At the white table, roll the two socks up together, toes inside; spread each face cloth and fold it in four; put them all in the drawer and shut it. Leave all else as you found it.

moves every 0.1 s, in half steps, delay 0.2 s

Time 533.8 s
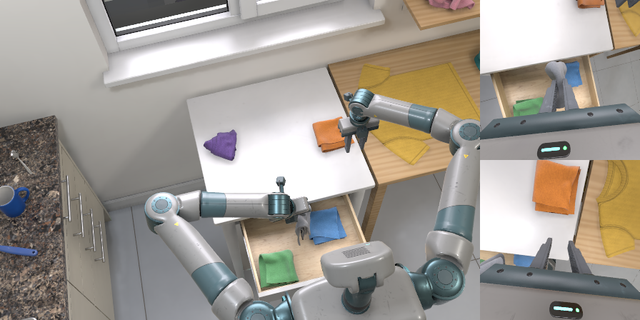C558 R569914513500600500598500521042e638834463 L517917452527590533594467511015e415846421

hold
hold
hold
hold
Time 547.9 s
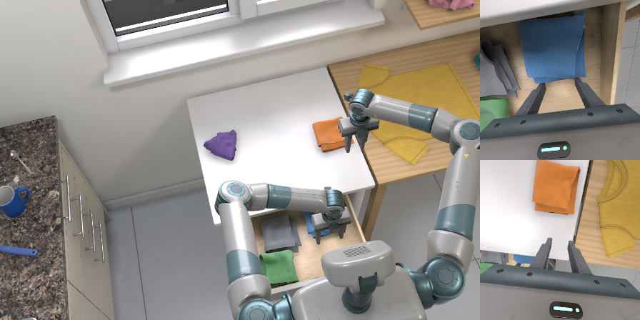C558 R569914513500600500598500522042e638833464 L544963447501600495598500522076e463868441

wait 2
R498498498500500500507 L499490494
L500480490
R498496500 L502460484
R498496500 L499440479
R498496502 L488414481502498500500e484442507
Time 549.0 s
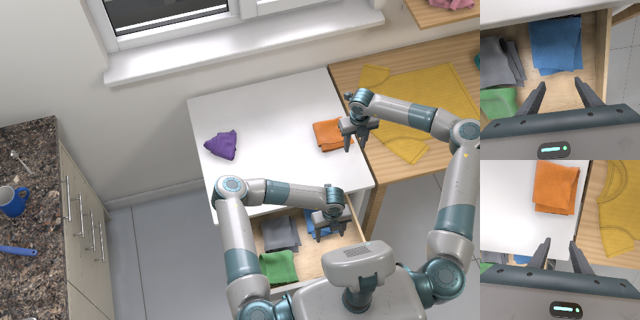C558 R569914513500600500598500522049e637833464 L542950444501600496597500523076e460859442

R492496508502500498500 L417396506505484503500
R491498512503500497500 L406410518504474501500
R489498512 L398422532504466501500
R487498513503500495500 L393436548504464501500
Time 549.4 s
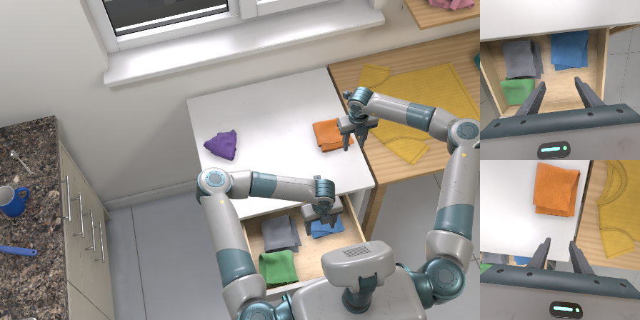C558 R568913515500600500598500521049e636834464 L532932444500600500596500528076e449845440

R485498513503500495500 L393446558506464501500
R482500514503500495500 L393454566506464501500e418466453
R482500514503500495500 L392460570506466501500
R480500516 L391466574506464501500
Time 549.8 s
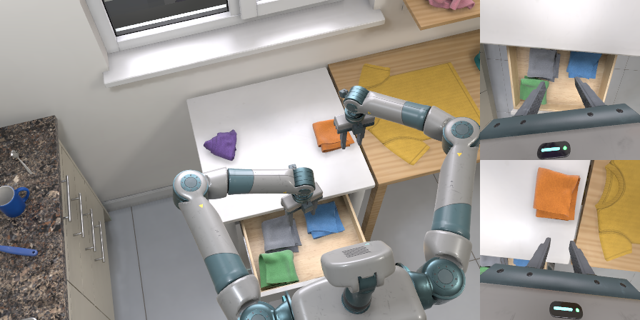C558 R566914517503600501598497521049e632833465 L515921451500600503589499545076e433838433

R478498517503500495500 L391472574506464501500
R475500521504500493500 L393476576504460499500
R470502524504502491500 L393482576504458499500
R465504527505502489500 L393484576505454497500
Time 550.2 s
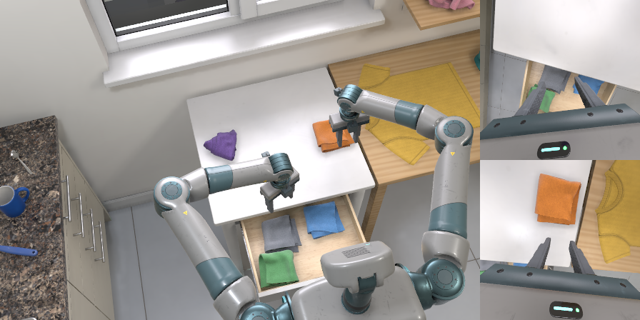C558 R563914520505600502598494521049e627834467 L498915463499600506578497562076e422834426

R460504530505502489500 L392486578504454499500
R456506533505502489500 L394488581503452497500e477502483
R451508534505502489500 L399490586502454498500
R451510536507502489500 L406494589503452497500
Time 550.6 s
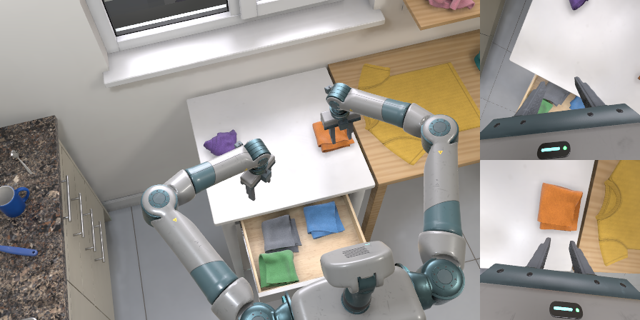C558 R558915525511599504597488520049e617834469 L480912476499600507561495579076e414834420

R451512536507502487500 L415498596504452499500
R450514538507502487500 L422502601504452499500
R451518536507502487500 L429504605504454499500
R456520531507502489500 L440508595502460498500
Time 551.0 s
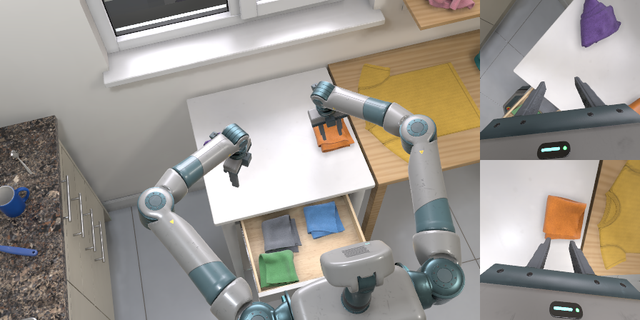C558 R550917531517598506596482519049e602836471 L464911491499600507537494593076e413834419

R463518527506502491500 L453510582502466498500
R475512519506502493500 L470508559502476498500
R483508511 L483504539504484501500
L493500521504492501500
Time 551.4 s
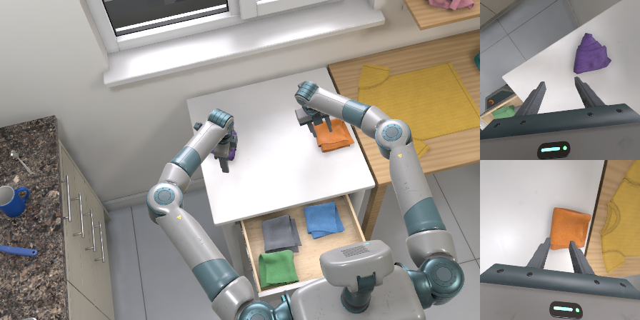C558 R542920537524597509595475517049e586840470 L454913507499600507514493599076e419837424

hold
hold
hold
hold
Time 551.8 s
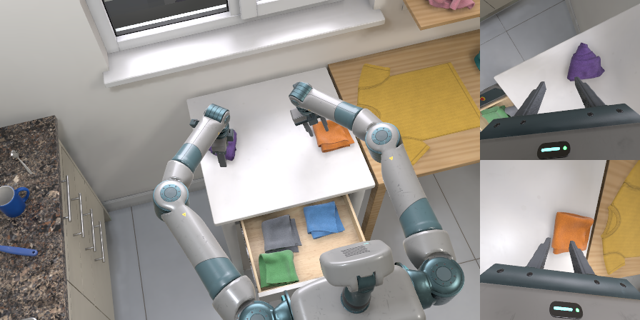C558 R540921538526596510595473516049e580842469 L451914512498600508507492599076e422838427

hold
L502498498
R505498497 L504498499
R507498497
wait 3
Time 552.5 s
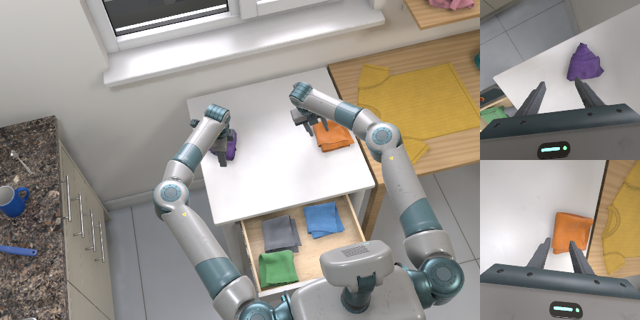C558 R540921538526596510595473516049e581841470 L451914513498600509507491599076e422839427

hold
R502502500
R503508503500502500500
R505518507
R506530510500504500500
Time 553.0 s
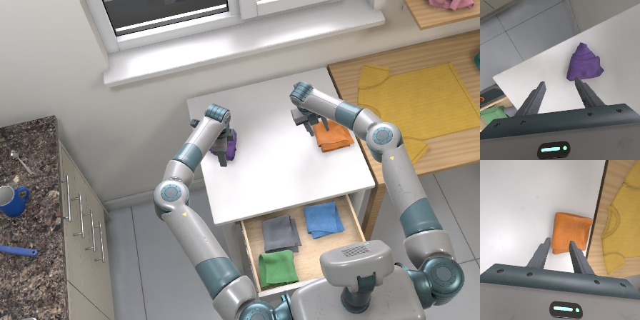C558 R541921539526596510595473516049e581842470 L451914513498600509507491599076e422839427

R508546512500504500500
R509558512500506500500
R510558509
R511550505
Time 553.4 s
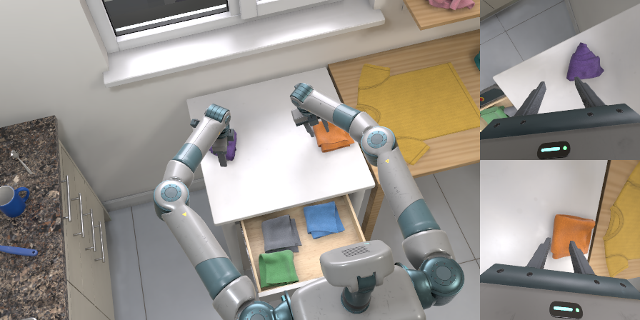C558 R541927541526596509595473514049e577845469 L451914513498600509507491599076e422839427

R508536500
R509524498
hold
hold
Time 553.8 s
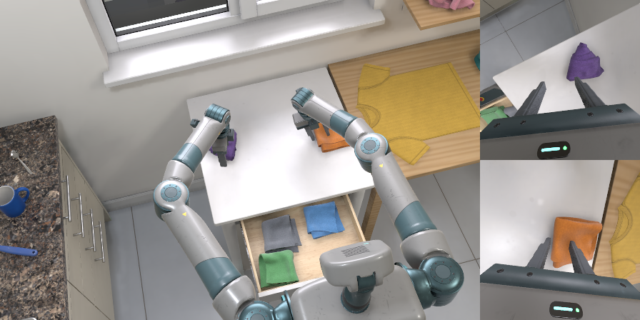C558 R542935542526596508595473513049e573852468 L451914513498600509507491599076e422839427

hold
R503502497500500500493
hold
R503500497500500500493
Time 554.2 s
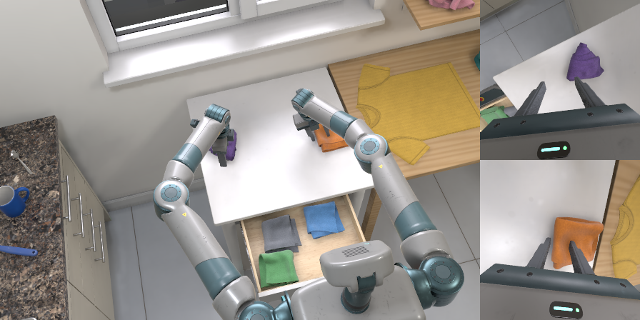C558 R543936542526596509595473513048e573853468 L451914513498600509507491599076e422839427

hold
R501500494500500500493
hold
R501500494500500500493
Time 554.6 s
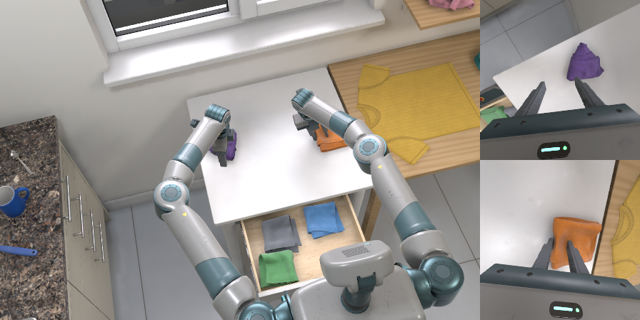C558 R543936543527596509595473512029e573854467 L451914513498600509507491599076e422839427

hold
R503500495500500502493
hold
R503502495500500502493
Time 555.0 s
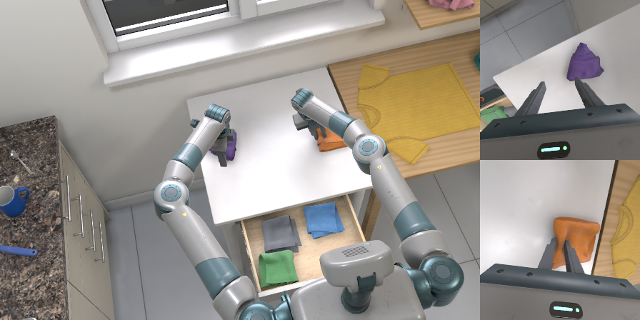C558 R543936543527596509595472512017e572854467 L451914513498600509507491599076e422839427

hold
R503502495500500500495
hold
hold
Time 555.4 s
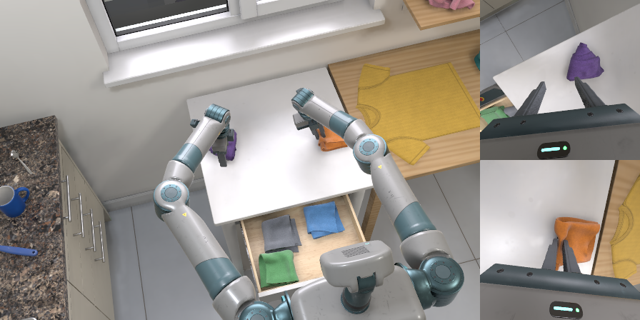C558 R543936543526596508595473512012e572853467 L451914513498600509507491599076e422839427

hold
R503502495500500500496
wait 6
R503498495
R505490495
R508476494
R510460492500498502497
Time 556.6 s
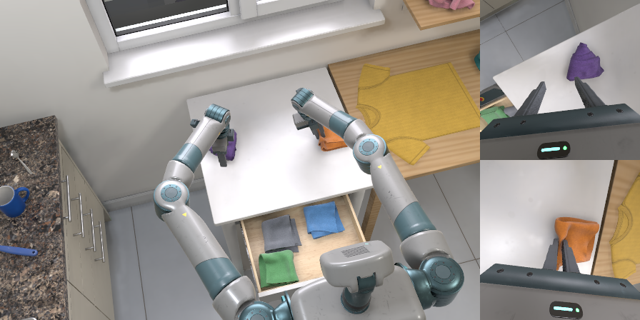C558 R543935543527596509595472512011e572853467 L451914513498600509507491599076e423839427

R515438489500500500497
R518420486500500500497
R519412478500500500497
R521410472500498500497
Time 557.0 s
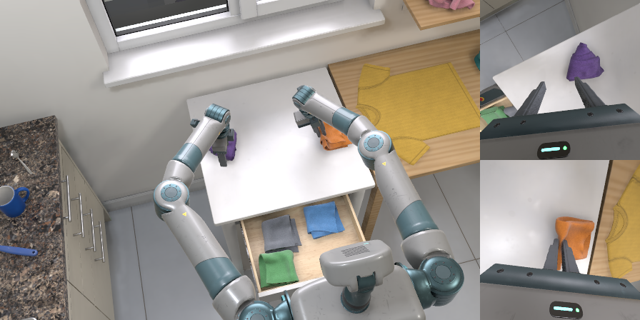C558 R544930542526596509595473513010e577849469 L451914513498600509507491599076e422839427

R524412465500498500500
R526418457500498500500
R525432442498498500500
R524448430498498500500
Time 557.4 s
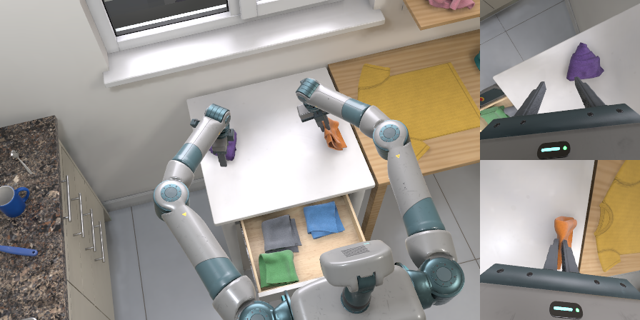C558 R547916539526596510595473513009e587838470 L451914513498600509507491599076e422839427

R519464416
R516472411498498498500e555464494
R511480406
R509484406497498497500
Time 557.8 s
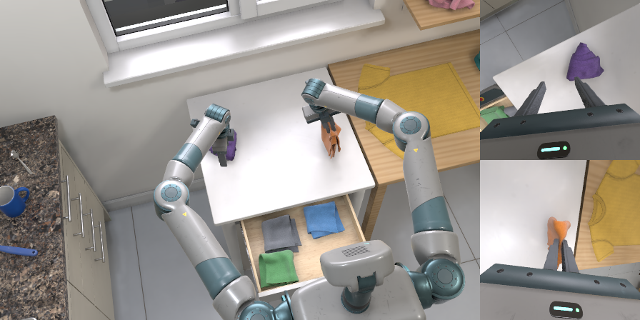C558 R550907529526596510595472514009e600829470 L452914513498600509507491599076e422839427

R509488404
R508490403
R509494404497500497500
R508496403
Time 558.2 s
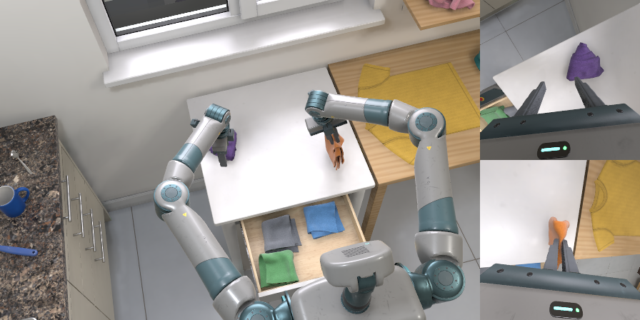C558 R552904514527596510595472516009e608824469 L452914513498600509507491599076e422839427

R507498405497498497500
R507500405
R507502405
R507504405498498498500e511490496
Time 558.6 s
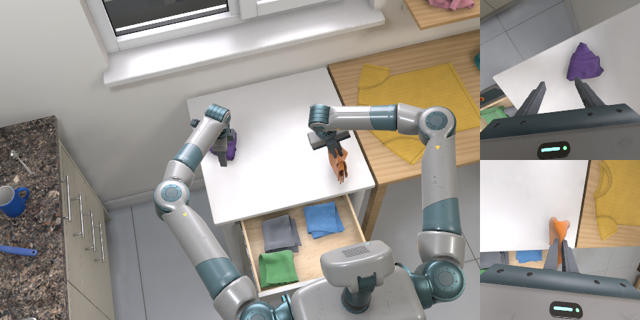C558 R553903499528596510594471516009e614821468 L452914513498600509507491599076e422839427

R505504405
R503504404
R505506405498498498500
R505506405
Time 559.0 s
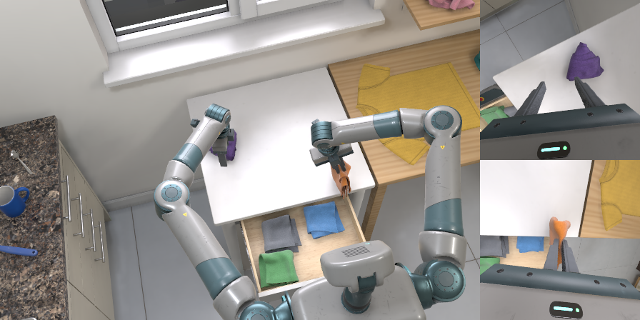C558 R554904484529595510594470517009e617820467 L452914513498600509507491599076e423839427

R507508407498498498500
R507510407498498498500
R509516408e481500502
R508522410e477502503
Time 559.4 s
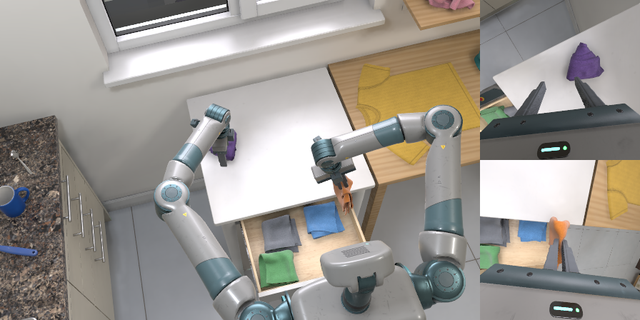C558 R554905469529595510593469518009e617819467 L452914513498600509507491599076e423839427

R510528412501500496500e472512508
R511534414e467522509
R511542416499500496500e462532512
R510544420e461532510
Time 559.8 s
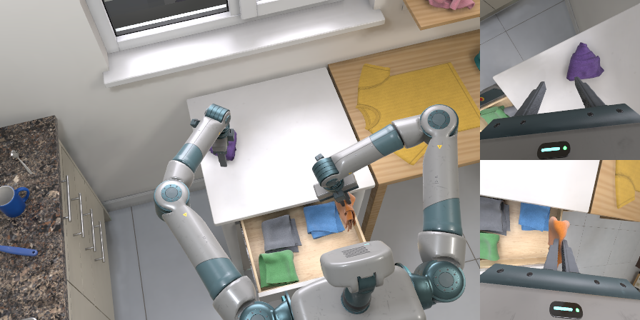C558 R555909455530595511593468519009e613819467 L452914513498600509507491599076e423839427

R510542430498500498500
R507536442
R507526459500500498500
R504518472
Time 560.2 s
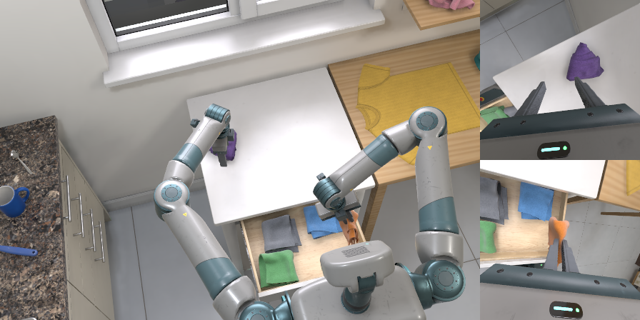C558 R557916442532594511592467519009e607823469 L452914513498600509507491599076e423839427

R504510484
hold
hold
hold
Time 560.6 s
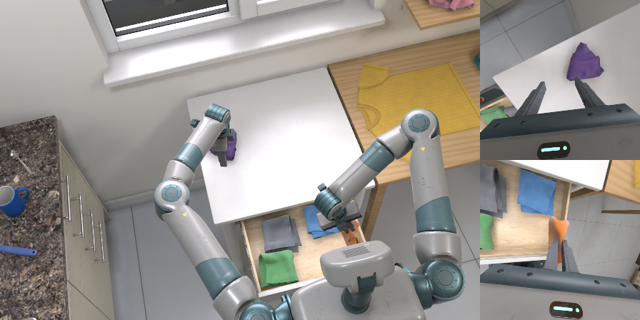C558 R557920436532594511592466519009e603826470 L452914513498600509507491599076e423839427

hold
hold
R500498498
hold
R498498500
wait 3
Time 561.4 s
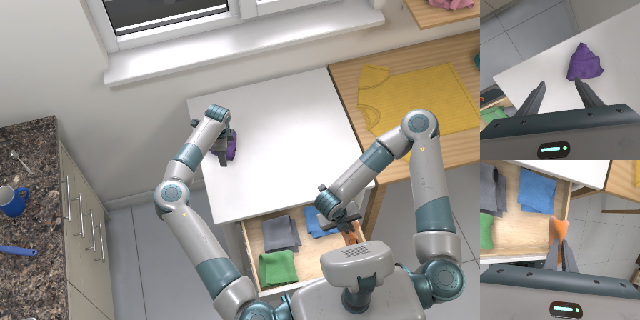C558 R557920436532594511592466519009e603827470 L451914513498600509507491599076e423839427

hold
hold
hold
hold
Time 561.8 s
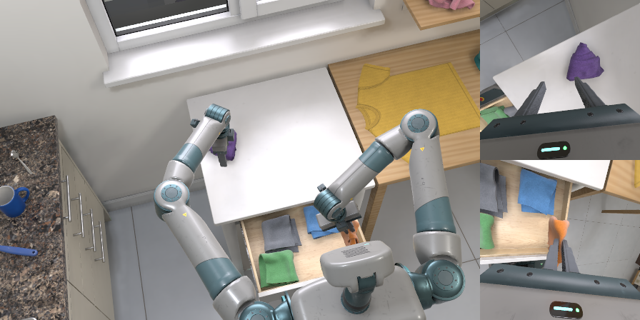C558 R557920436532594511592466519009e603827470 L451914513498600509507491599076e423839427

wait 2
R505502497500500498500
R507506497
R509514496
R512520494501500496500
R513532495
R516540493501500494500
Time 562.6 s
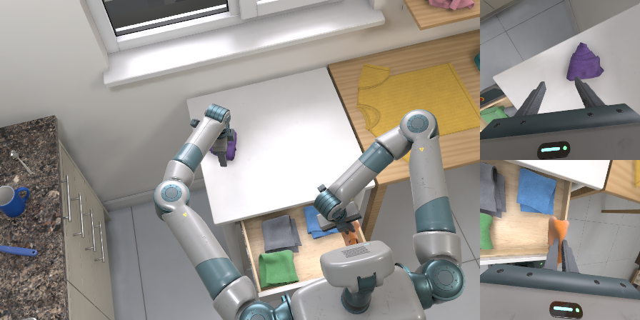C558 R558921436533594511592466519009e603827470 L451914513498600509507491599076e423839427

R513546495501500494500
R510548494502500492500
R505550495502500492500
R499550494502500492500e467540503
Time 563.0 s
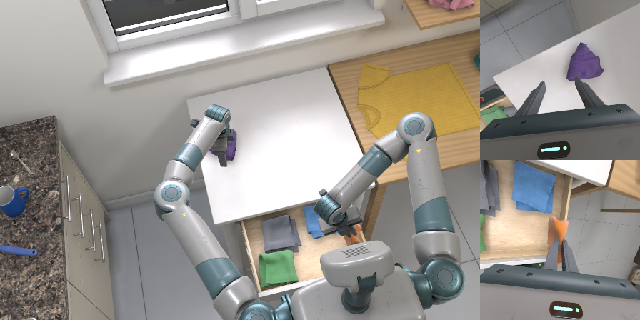C558 R560927435535593511591463518009e602832470 L452914513498600509507491599076e423839427

R487544493501500494497e461534501
R476536490501498494500
R465526490503500495500
R459520489503500495500
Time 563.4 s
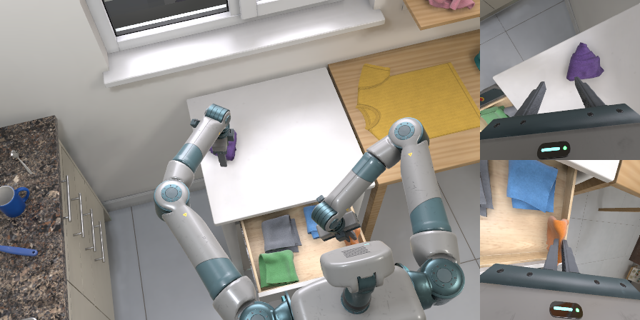C558 R560935435539591511590459518009e597839471 L452914513498600509507491599076e423839427

R456518488501500494500
R456520488501500494500
R458524488501500494500
R461528489501500494500
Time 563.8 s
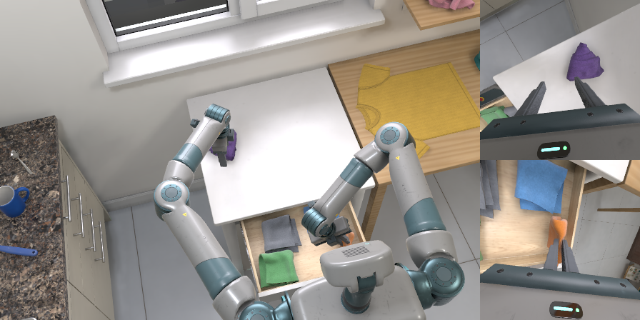C558 R554939433542590512588456517009e587843470 L451914513498600509507491599076e423839427

R467526491501500494500
R473522492501500494500
R481516494
R489510495
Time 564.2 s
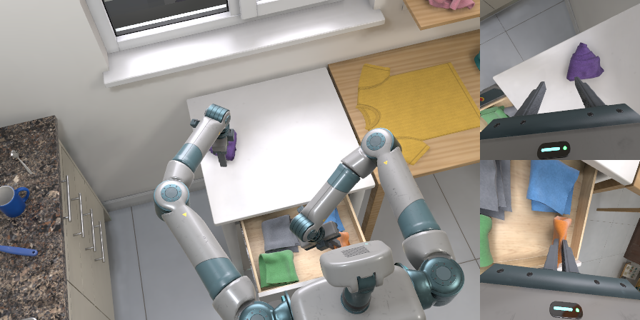C558 R547944432545588513587453517009e578848469 L451914513498600509507491599076e423839427

hold
hold
hold
R498500498502500498500
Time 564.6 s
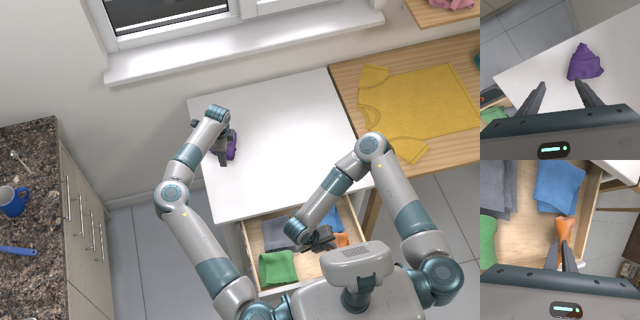C558 R544946431547588513586452517009e574850468 L451914513498600509507491599076e423839427

R497502497
R491508496501500496500
R487512495501500496500
R481520494501500494500
R477526493501500494500
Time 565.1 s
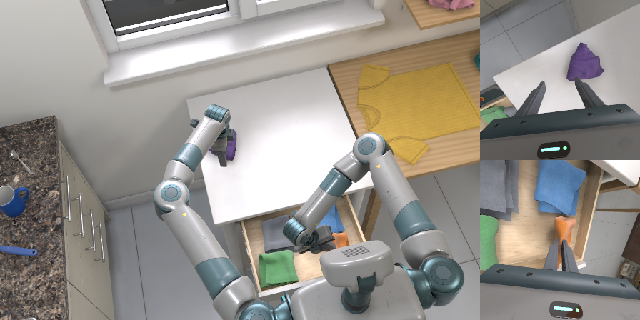C558 R543947431547587514586451517009e572851468 L451914513498600509507491599076e423839427

R477530493501500494500
R479532493501500494500
R481536494502500492500
R483536494504500493500
